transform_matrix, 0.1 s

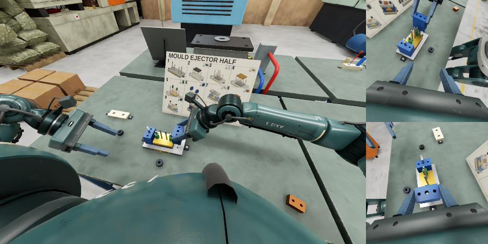R 374 97 968, 0 71 -71, 100 -1 0, 56. L 261 298 999, 18 -68 -71, -97 -25 1, 68. Base. Head 13 48. Camera 106 17 1337, 65 15 -75, 22 -98 0
right matrix: 0.010 1.000 0.004 0.374 0.708 -0.010 0.706 0.097 0.706 -0.004 -0.708 0.968; gripper: 0.056
left matrix: 0.184 -0.967 0.176 0.261 -0.684 -0.255 -0.684 0.298 0.706 0.005 -0.708 0.999; gripper: 0.068
base: 0.000 0.000 0.000
head: 0.221 0.846

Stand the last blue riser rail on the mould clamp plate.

right matrix: 0.009 1.000 0.006 0.374 0.706 -0.011 0.708 0.096 0.708 -0.002 -0.706 0.944; gripper: 0.046
left matrix: 0.184 -0.967 0.177 0.260 -0.684 -0.255 -0.684 0.298 0.706 0.005 -0.708 0.999
